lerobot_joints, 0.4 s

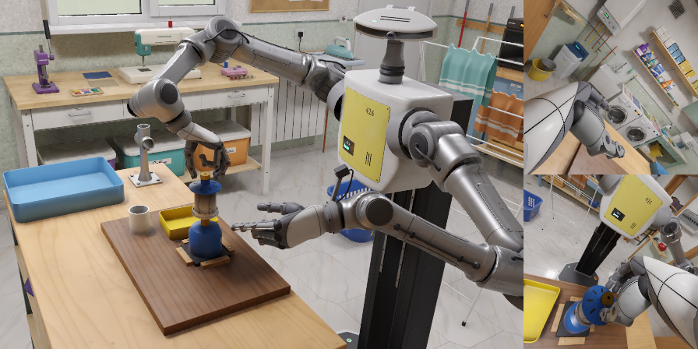R joints 110 34 -117 69 -22 90 49, 568 -28 269, 1 -1 -100, -97 23 -1, 39, tips 14 23 134, 25 79 136, 7 79 135, -11 43 71. L joints 1 69 9 128 -130 37 -62, 566 293 310, 57 -81 -16, -80 -59 14, 49, tips 11 -6 135, 16 -95 138, 7 -47 80, -11 -44 71. Torso joints 789. Base. Camera 919 1141 818, -36 -84 -41, -92 38 4
{"right_j1.pos": 110.3, "right_j2.pos": 33.6, "right_j3.pos": -117.3, "right_j4.pos": 68.7, "right_j5.pos": -22.0, "right_j6.pos": 90.2, "right_j7.pos": 48.5, "right_grip.pos": 38, "right_thumb_x.pos": 14.1, "right_thumb_y.pos": 23.5, "right_thumb_z.pos": 134.4, "right_index_x.pos": 25.1, "right_index_y.pos": 78.6, "right_index_z.pos": 135.5, "right_middle_x.pos": 6.5, "right_middle_y.pos": 78.9, "right_middle_z.pos": 135.0, "right_ring_x.pos": -11.0, "right_ring_y.pos": 43.4, "right_ring_z.pos": 71.4, "left_j1.pos": 1.2, "left_j2.pos": 68.7, "left_j3.pos": 9.2, "left_j4.pos": 128.0, "left_j5.pos": -130.2, "left_j6.pos": 37.1, "left_j7.pos": -62.1, "left_grip.pos": 47, "left_thumb_x.pos": 11.1, "left_thumb_y.pos": -5.7, "left_thumb_z.pos": 135.0, "left_index_x.pos": 15.9, "left_index_y.pos": -94.8, "left_index_z.pos": 138.4, "left_middle_x.pos": 6.6, "left_middle_y.pos": -46.9, "left_middle_z.pos": 80.3, "left_ring_x.pos": -10.7, "left_ring_y.pos": -43.6, "left_ring_z.pos": 71.4, "t1.pos": 788.9, "forward.pos": 0.0, "left.pos": 0.0, "turn_left.pos": 0.0}

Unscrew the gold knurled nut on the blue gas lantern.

{"right_j1.pos": 111.6, "right_j2.pos": 46.4, "right_j3.pos": -120.0, "right_j4.pos": 86.9, "right_j5.pos": -13.3, "right_j6.pos": 58.3, "right_j7.pos": 81.2, "right_grip.pos": 38, "right_thumb_x.pos": 14.3, "right_thumb_y.pos": 23.0, "right_thumb_z.pos": 134.5, "right_index_x.pos": 25.1, "right_index_y.pos": 78.8, "right_index_z.pos": 135.5, "right_middle_x.pos": 6.5, "right_middle_y.pos": 79.1, "right_middle_z.pos": 135.0, "right_ring_x.pos": -10.6, "right_ring_y.pos": 43.5, "right_ring_z.pos": 71.8, "left_j1.pos": 15.9, "left_j2.pos": 63.9, "left_j3.pos": -8.9, "left_j4.pos": 126.4, "left_j5.pos": -132.4, "left_j6.pos": 38.5, "left_j7.pos": -68.9, "left_grip.pos": 27, "left_thumb_x.pos": 13.5, "left_thumb_y.pos": -18.2, "left_thumb_z.pos": 133.7, "left_index_x.pos": 16.1, "left_index_y.pos": -83.6, "left_index_z.pos": 135.4, "left_middle_x.pos": 6.5, "left_middle_y.pos": -47.0, "left_middle_z.pos": 80.5, "left_ring_x.pos": -10.6, "left_ring_y.pos": -43.6, "left_ring_z.pos": 71.6, "t1.pos": 789.2, "forward.pos": 0.0, "left.pos": 0.1, "turn_left.pos": 0.0}
